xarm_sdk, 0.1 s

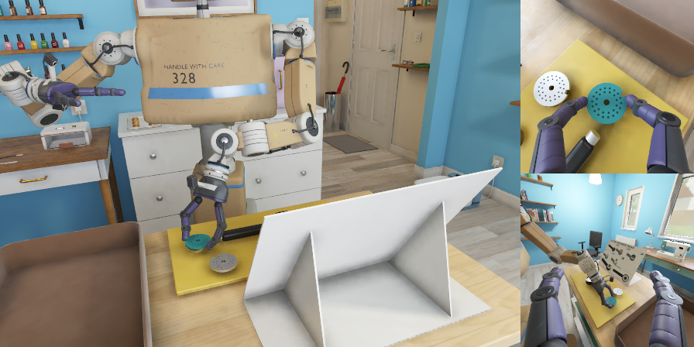R 359 -218 358, 32 95 -7, 95 -32 3, 126, tips 0 -74 146, 0 74 147. L 473 -7 39, 48 -30 -83, -53 -85 0, 55, tips 0 35 146, 0 -36 146. Base. Camera 1210 140 501, -92 1 -38, 2 100 -4
right.set_servo_cartesian([358.6, -218.3, 357.7, 158.6, -85.7, 92.9])
right.set_gripper_position(850)
right.move_thumb(0.0, -74.4, 146.1)
right.move_index(0.0, 73.6, 146.7)
left.set_servo_cartesian([472.6, -7.3, 39.0, -179.9, -34.1, -32.0])
left.set_gripper_position(370)
left.move_thumb(0.0, 35.0, 145.8)
left.move_index(0.0, -36.4, 146.4)
base.move(0.0, 0.0, 0.0)

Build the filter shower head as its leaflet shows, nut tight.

right.set_servo_cartesian([358.5, -218.2, 357.6, 158.0, -85.6, 93.5])
left.set_servo_cartesian([467.7, 3.4, 69.5, -179.9, -34.0, -40.6])
left.set_gripper_position(269)
left.move_thumb(0.0, 25.4, 144.0)
left.move_index(0.0, -22.0, 144.3)
